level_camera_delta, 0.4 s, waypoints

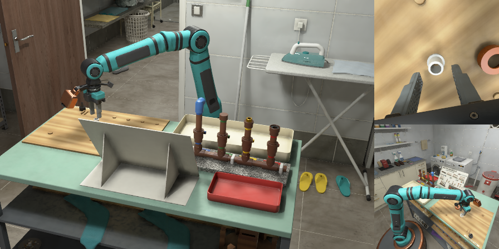R -420 884 1823, 0 100 0, 72 0 -69, 45. Base. Camera 1811, 1 46 89, 100 -2 0

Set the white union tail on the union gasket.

R500537501500500500500 B500500500
